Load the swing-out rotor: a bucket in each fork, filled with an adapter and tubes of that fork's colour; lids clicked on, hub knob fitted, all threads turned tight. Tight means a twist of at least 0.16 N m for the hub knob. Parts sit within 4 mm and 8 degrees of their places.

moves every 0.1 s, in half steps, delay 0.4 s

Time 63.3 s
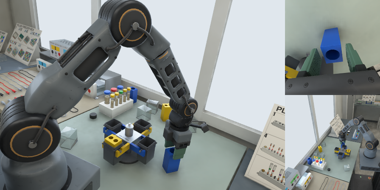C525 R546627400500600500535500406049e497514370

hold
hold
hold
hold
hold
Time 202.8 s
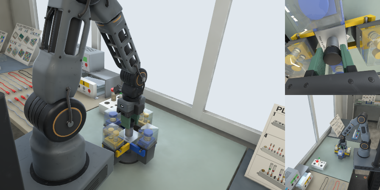C525 R503611416500600501580500560035e470494375

R500500500498616501500
R500500500498614501500
R500500500498614501500
R500500500498614501500
R500500500498614501500
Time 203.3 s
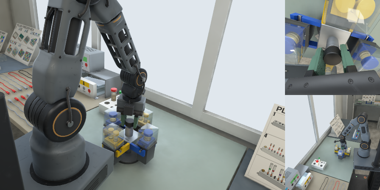C525 R503611416500600501592500461035e470494375

R500500500500614500500
R500500500498616501500
R500500500498616501500
R500500500498614501500
R500500500498614501500
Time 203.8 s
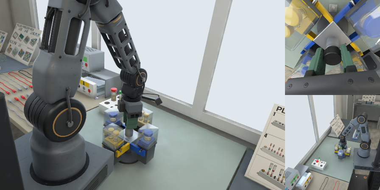C525 R503611416500600501514501401035e470494375

R500500500498614501500
R500500500498614501500
R500500500498616501500
R500500500498616501500
R500500500498614501500
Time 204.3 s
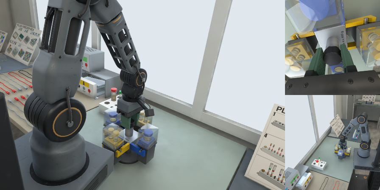C525 R503611416500600501421501438035e470494375

R500500500498606501510
R500500500500568500500
R500500500500526500500
hold
hold
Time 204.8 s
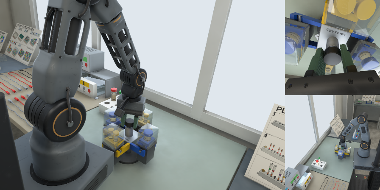C525 R503611416500600500409500542035e470494375

hold
R500498500500492500500
R500498500500454500500
R500500500500412500500
R500500500501390502500
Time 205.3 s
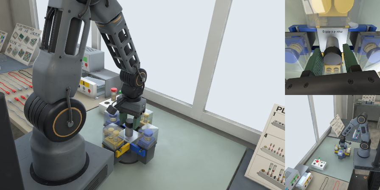C525 R503611416500600500411500546045e470494375

R500500500501386502500
R500500500500386500500
R500500500500386500500
R500500500500386500500
R500500500500386500500
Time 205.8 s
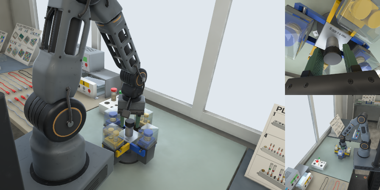C525 R503611416500600501403500474045e470494375

R500500500500386500500
R500500500500386500500
R500500500501384502500
R500500500501386502500
R500500500500386500500
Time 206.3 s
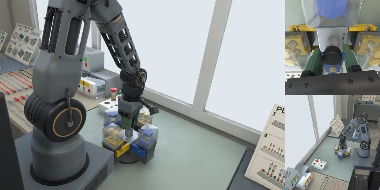C525 R503611416500600500473500404045e470494375

R500500500500386500500
R500500500500386500500
R500500500500386500500
R500500500500386500500
R500500500501386502500
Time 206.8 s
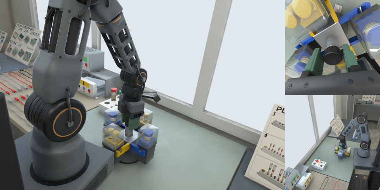C525 R503611416500600500577500436045e470494375

R500500500501386502500
R500500500500386500500
R500500500502386499500
R500500500502394499500
R501500497500432500500
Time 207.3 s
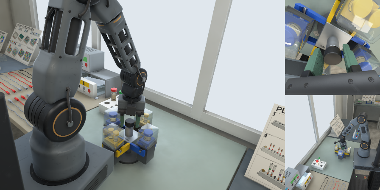C525 R503611416499600500594501534045e470495375

hold
R500500500500496500500
R501500502500500500479
hold
R500500500
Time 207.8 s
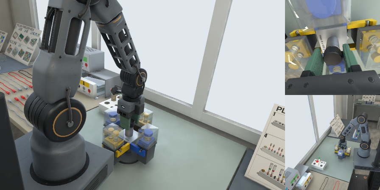C525 R503611416500600500557500582045e470494375

hold
hold
hold
hold
hold
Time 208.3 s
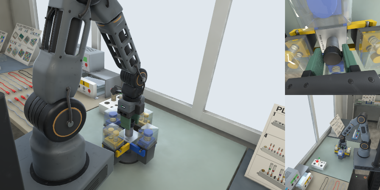C525 R503611416500600500557500582036e470495375

R500500500500546500500
R500500500500592500500
R500500500500612500500
R500500500500614500500
R500500500500614500500
R500500500500614500500
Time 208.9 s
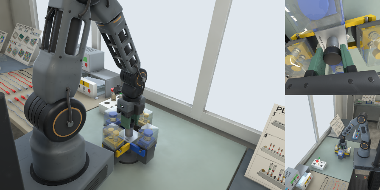C525 R503611416500600500585500552035e470495375

R500500500498614501500
R500500500498614501500
R500500500500614500500
R500500500498616501500
R500500500498616501500
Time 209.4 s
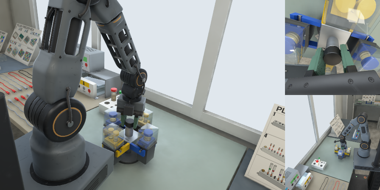C525 R503612416500600500588501453035e470495375

R500500500500614500500
R500500500498614501500
R500500500498614501500
R500500500498614501500
R500500500498614501500
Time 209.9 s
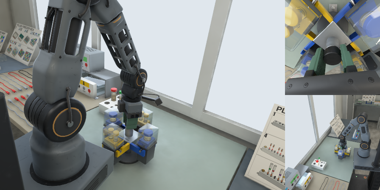C525 R503612416500600501514501401035e470494375

R500500500498614501500
R500500500498614501500
R500500500498614501500
R500500500498614501500
R500500500498614501500
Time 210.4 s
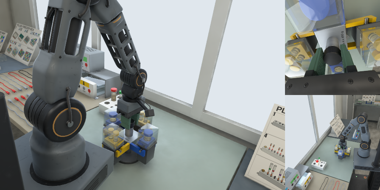C525 R503612416500600501421501438035e470494375

R500500500498608501510
R500500500498568501500
R500500500498526501500
hold
hold
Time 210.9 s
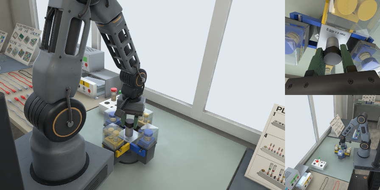C525 R503612416500600501409500541035e470495375

hold
R500500500500492500500
R500500500501454502500
R500500500501412502500
R500500500500390500500
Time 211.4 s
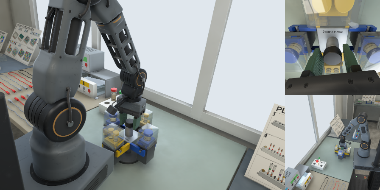C525 R503612416500600500411500545045e470495375

R499500498500386500500
R499500498500386500500
R500500500501386502500
R501500502501386502500
R500500500502386499500
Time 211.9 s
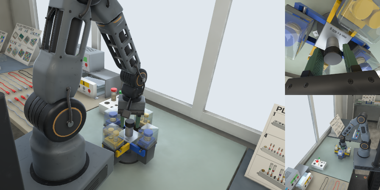C525 R503612416500600500404500473045e470495375

R500500500502386499500
R500498500500386500500
R500498500500386500500
R500500500500384500500
R500500500500386500500
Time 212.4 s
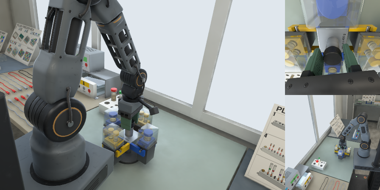C525 R503612416500600501474501403045e470495375

R500500500500386500500
R500500500500386500500
R500500500500386500500
R500500500500386500500
R500500500500386500500
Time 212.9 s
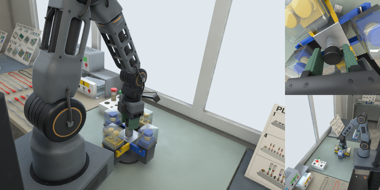C525 R503612416500600500577500437045e470494375

R500500500500386500500
R500500500500386500500
R500500500500386500500
R500500500500392500500
R502500499500432500500
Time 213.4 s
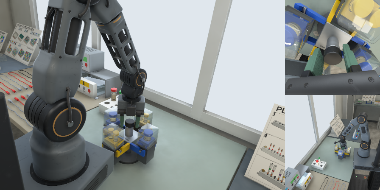C525 R503612416500600500597500525045e470495375

R502500499500474500500
R500500500
R500500500500500500479
hold
R500500500
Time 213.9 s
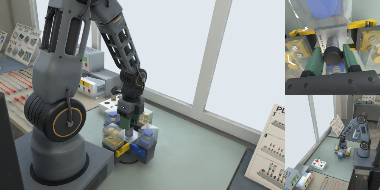C525 R503612416500600500556500583045e470495375

hold
hold
hold
hold
hold
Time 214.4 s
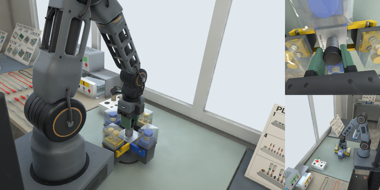C525 R503612416500600500556500583034e470495375

R500500500500542500500
R500500500500584500500
R500500500500602500500
R500500500500602500500
R500500500500604500500
R500500500500604500500
R500500500500604500500
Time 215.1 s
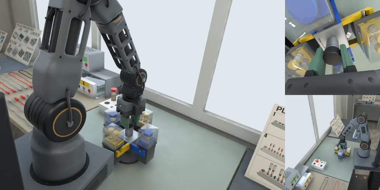C525 R503612416500600500592500539034e470495375

R500500500500602500500
R500500500500604500500
R500500500498604501500
R500500500498604501500
R500500500500602500500
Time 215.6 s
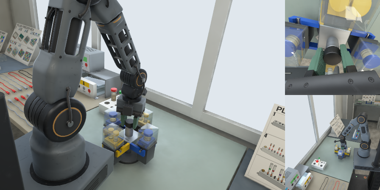C525 R503612416500600500586500449034e470495375

R500500500500602500500
R500500500498604501500
R500500500498604501500
R500500500500600500500
R500500500500580500500
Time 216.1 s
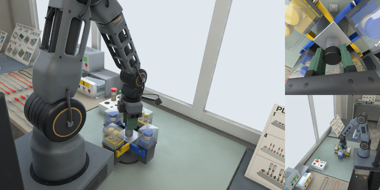C525 R503612416500600501509501400034e470495375

R500500500498560501500
R500500500498550501500
R500500500498548501500
R500500500498548501500
R500500500498548501500
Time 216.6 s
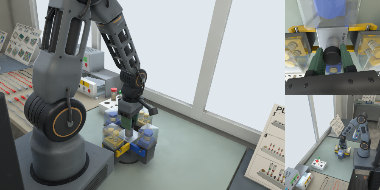C525 R503612416500600501440501420034e470495375

R500500500498548501500
R500500500500548500500
R500500500500548500500
R500500500498546501500
R500500500500490500500
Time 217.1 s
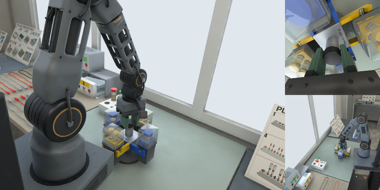C525 R503612416500600501414500450034e470495375

hold
hold
hold
hold
R500500500500498500521
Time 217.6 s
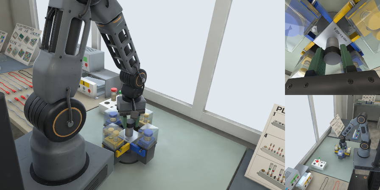C525 R503612416500600501408501462034e470495375

hold
hold
hold
hold
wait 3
R500496500
